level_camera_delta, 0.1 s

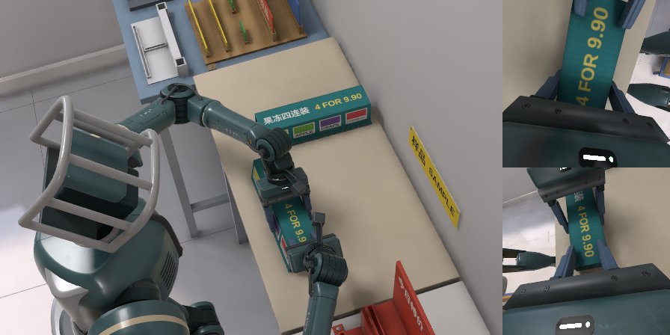R -35 1511 922, -24 64 73, 96 3 29, 40. L -63 1556 1005, 11 93 -36, -95 -1 -30, 79. Base. Camera 1594, -8 80 60, 100 10 0

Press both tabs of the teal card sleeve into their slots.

R501504500500500499500 L499511500500500500498 B500500500
